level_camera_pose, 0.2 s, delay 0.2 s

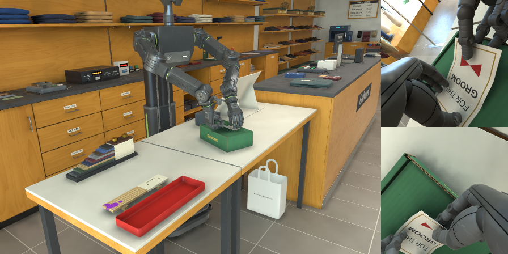R 140 467 1472, 72 54 44, -49 84 -23, 1, tips 12 28 104, 19 40 105, 5 43 103, -9 36 47, -18 35 43. L 205 483 1509, 0 100 0, -26 0 96, 41, tips 13 -13 104, 18 -67 105, 3 -67 105, -11 -67 102, -23 -70 91. Base. Camera 1372, -1 31 95, 100 3 0
R535617618572554544451584477001t500500500i500500500m500500500r500500500l500500500 L551621627500600500474500596041t500500500i500500500m500500500r500500500l500500500 B500500500

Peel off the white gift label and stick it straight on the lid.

R535616618572554544451584477020t500497500i500523498m501510502r500498504l500499504 L552622628501600500474500596045t500504501m500499500
